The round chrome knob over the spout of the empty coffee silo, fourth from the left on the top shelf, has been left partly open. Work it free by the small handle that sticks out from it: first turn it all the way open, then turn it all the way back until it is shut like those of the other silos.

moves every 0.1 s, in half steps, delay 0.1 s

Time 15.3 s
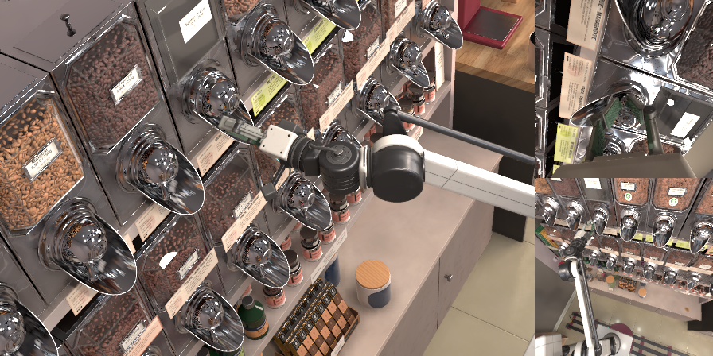C548 R442762519416498554474413457016e609812474

hold
hold
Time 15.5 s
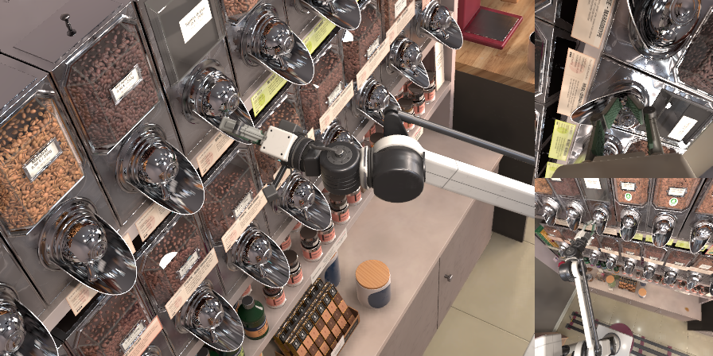C548 R442762520416498554472416454016e609812474

hold
R507520514498504498511
R506514510
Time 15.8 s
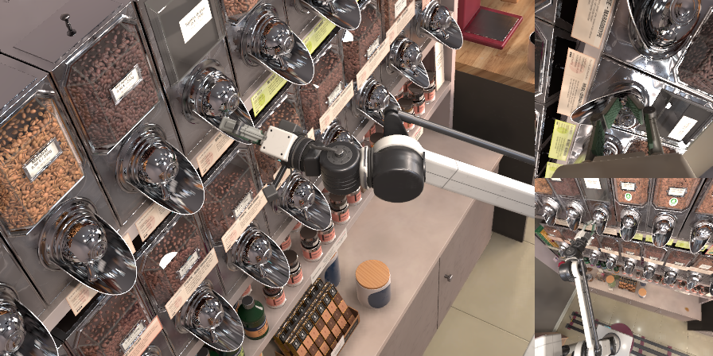C548 R442762520416498554472416454016e610812474

R502504506
R500494500
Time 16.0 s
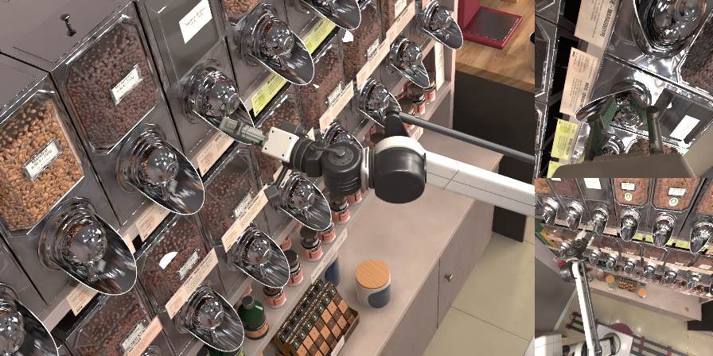C548 R442764520416498555472416454031e611812474

R508494496
R518492489
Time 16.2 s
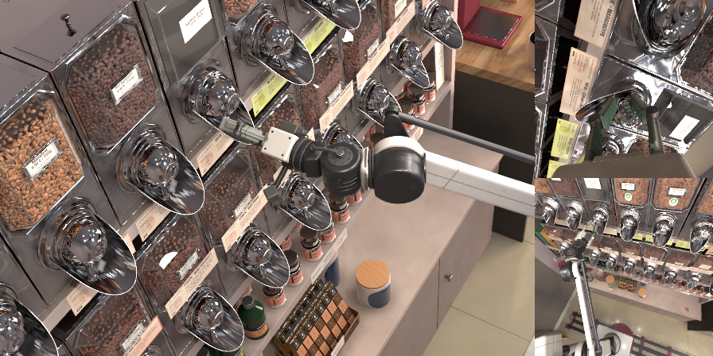C548 R442763520417499555471416455028e610812474

R535492473
R551494460
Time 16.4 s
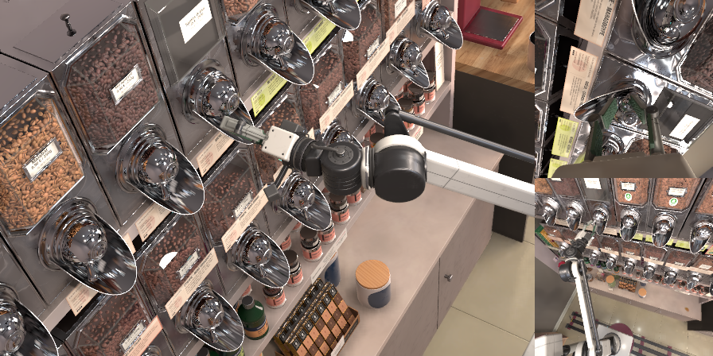C548 R443763520417499556471415455028e610812474

R570498452
R580500445500500500540
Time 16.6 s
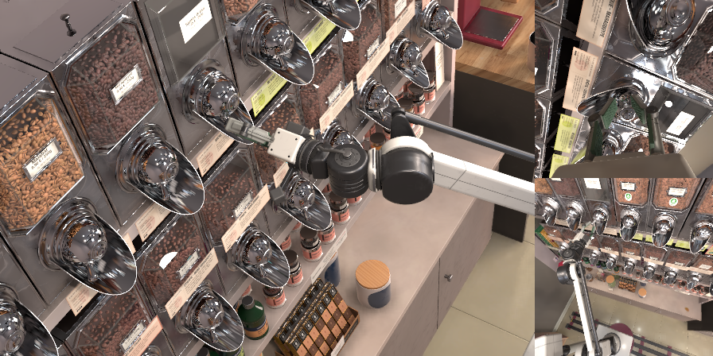C548 R447762517417499556471415455028e614812474

R584500445500500500540
R576500449498500500540
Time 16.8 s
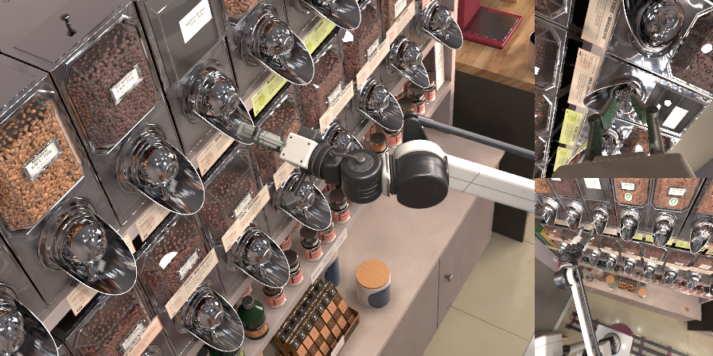C548 R453762513417499556471415455029e620812473

R559502462498500500532
R541502473
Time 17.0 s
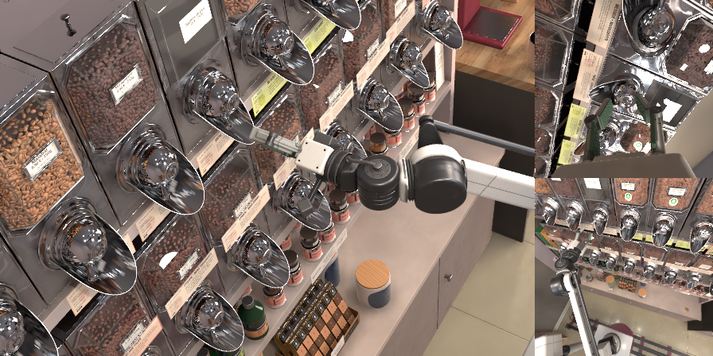C548 R460762508417499556471415455050e627812473

R525502485
R510500492
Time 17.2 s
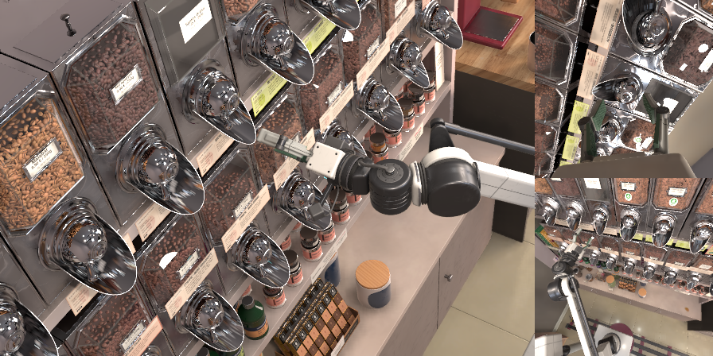C548 R464762505417500556471415456069e630812474

hold
hold
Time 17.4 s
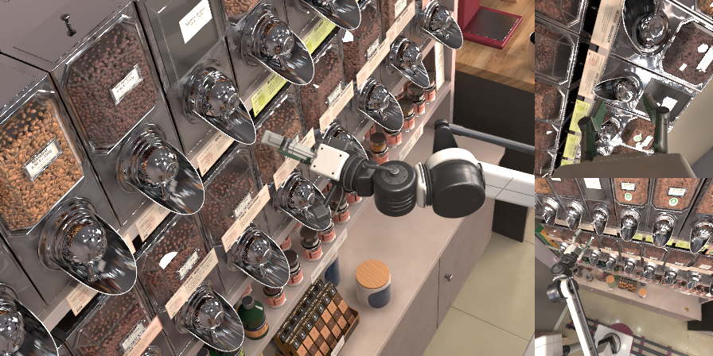C548 R465762504417500556471415456069e632812474

hold
hold
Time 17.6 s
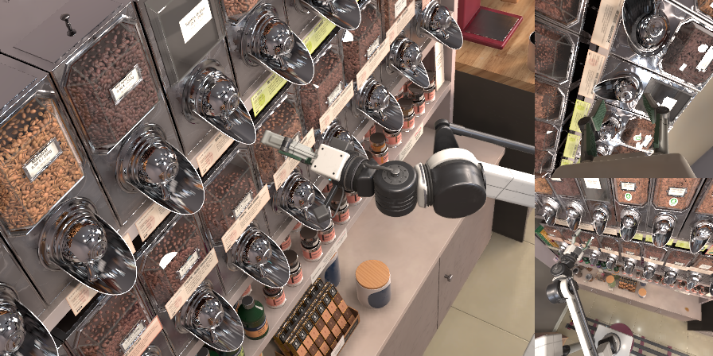C548 R465762504417500556471415456069e632812474

hold
hold
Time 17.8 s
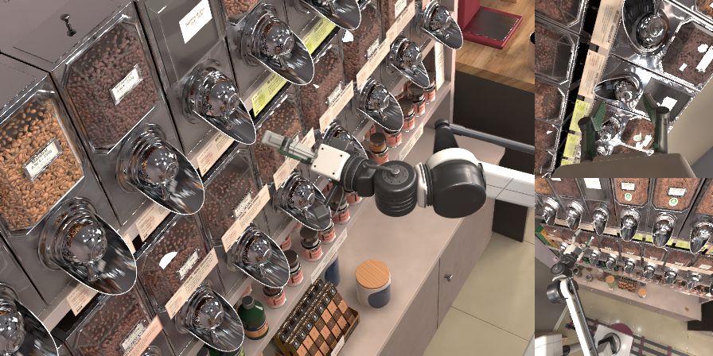C548 R465762504417500556471415456069e632812474

hold
hold
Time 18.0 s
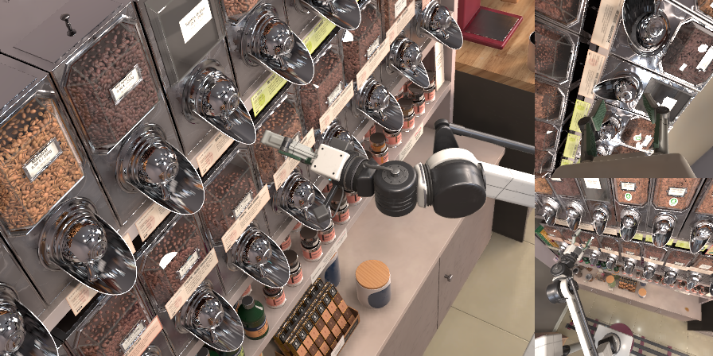C548 R465762504417500556471415456069e632812474

hold
hold
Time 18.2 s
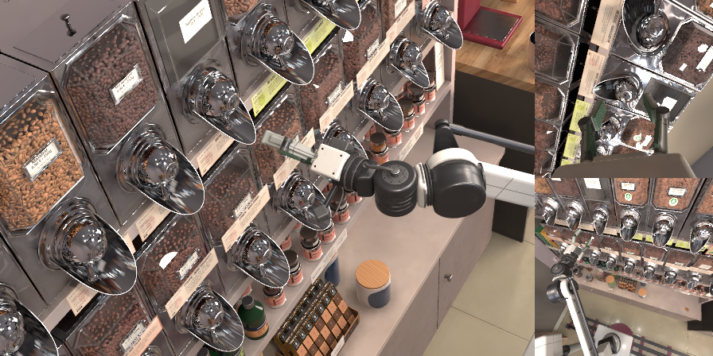C548 R465762504417500556471415456069e632812474

done
